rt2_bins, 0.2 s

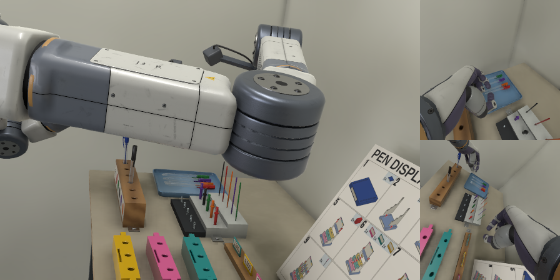R 577 -55 1002, 0 0 -100, 52 86 0, 3, tips 15 34 124, 16 60 125, 6 44 74, -10 40 66, -21 39 60. L 599 282 931, 55 -19 -82, -39 -92 -5, 3, tips 17 -33 106, 18 -60 108, 6 -43 74, -10 -40 66, -21 -39 60. Camera 12 -866 1245, 50 84 -23, 87 -48 13

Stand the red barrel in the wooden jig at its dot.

0 128 128 128 128 128 128 246 128 128 128 128 128 128 128 128 128 128 128 128 128 128 128 144 136 119 145 152 132 247 128 128 128 128 128 128 128 128 128 128 128 128 128 128 128
